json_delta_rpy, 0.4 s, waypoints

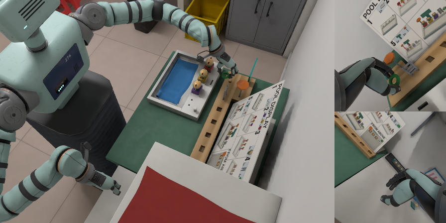R 424 -263 151, 0 0 -100, 100 0 0, 24, tips 12 21 104, 18 58 105, 4 58 105. L 605 365 119, 1 1 -100, -100 -2 -1, 30, tips 12 -17 105, 18 -60 106, 3 -60 106. Base. Camera 755 -372 1056, -27 43 -86, 90 44 -6

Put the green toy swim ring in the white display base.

{"right": {"position": {"x": 0.7, "y": -0.8, "z": -0.5}, "rotation": {"roll": 0.4, "pitch": -0.3, "yaw": 0.4}, "grip": 0.31, "thumb": {"thumb_x": 0.6, "thumb_y": -0.8, "thumb_z": -0.1}, "index": {"index_x": -0.2, "index_y": 0.1, "index_z": 0.2}, "middle": {"middle_x": 0.0, "middle_y": 0.3, "middle_z": 0.6}}, "left": {"position": {"x": -33.9, "y": -85.8, "z": -7.1}, "rotation": {"roll": -0.3, "pitch": 0.4, "yaw": 0.3}, "grip": 0.19, "thumb": {"thumb_x": 0.3, "thumb_y": -11.7, "thumb_z": -1.8}, "index": {"index_x": -0.6, "index_y": 6.1, "index_z": -1.1}, "middle": {"middle_x": 1.0, "middle_y": 5.0, "middle_z": -2.0}}, "base": {"forward": 0.3, "left": -0.2, "turn_left": 0.0}}
